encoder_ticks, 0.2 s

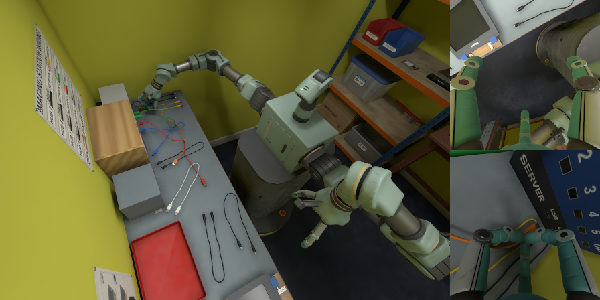R joints 111 82 -118 82 -105 56 -130, 530 -624 837, 58 -5 -81, 33 -89 30, 2, tips 0 -10 132, 6 4 130, -9 6 132. L joints 155 63 -104 114 -113 160 -101, 270 334 1126, 0 0 -100, 0 -100 0, 142, tips 0 82 147, 71 -41 147, -71 -41 147. Torso joints 220. Base. Camera 630 328 1714, -34 -45 -82, -86 49 9
3316,2984,704,2982,859,2685,569,2,0,-10,132,6,4,130,-9,6,132,3810,2763,868,3346,757,3868,898,142,0,82,147,71,-41,147,-71,-41,147,220,0,0,2048

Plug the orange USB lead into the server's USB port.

3288,2954,707,2928,914,2653,528,0,0,-7,130,4,3,130,-5,3,129,3810,2763,868,3346,757,3868,898,142,0,82,147,71,-41,147,-71,-41,147,220,0,0,2048
